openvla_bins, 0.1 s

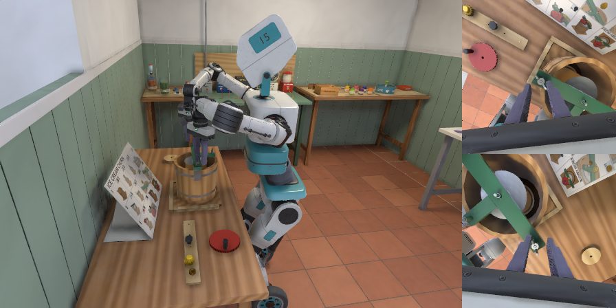R -207 -73 1478, -3 90 43, -84 -26 48, 34. L -135 28 1266, -4 91 42, -73 -32 60, 34. Base. Camera 823, 4 -91 -42

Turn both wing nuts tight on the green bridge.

120 126 132 129 119 124 68 136 131 123 128 119 124 68 128 128 128
